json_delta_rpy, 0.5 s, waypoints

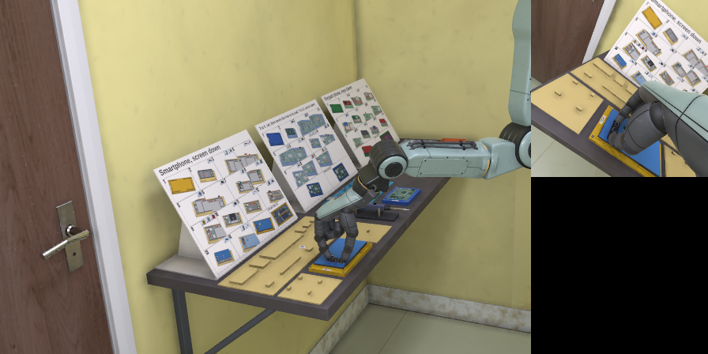R 463 289 42, 1 3 -100, 100 7 1, 12, tips 19 35 149, 21 77 151, 8 54 76, -13 52 68. Base. Camera -142 1501 649, 52 -80 -29, -85 -52 -9

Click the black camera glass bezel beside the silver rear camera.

{"arm": {"position": {"x": 0.0, "y": -0.4, "z": -2.1}, "rotation": {"roll": 0.2, "pitch": 0.0, "yaw": 0.0}, "grip": 0.00, "thumb": {"thumb_x": 1.4, "thumb_y": 14.9, "thumb_z": -4.0}, "index": {"index_x": 2.0, "index_y": -14.8, "index_z": -4.1}, "middle": {"middle_x": 0.0, "middle_y": -0.8, "middle_z": 0.7}, "ring": {"ring_x": 0.0, "ring_y": 0.1, "ring_z": 0.0}}, "base": {"forward": -0.2, "left": 0.0, "turn_left": 0.0}}
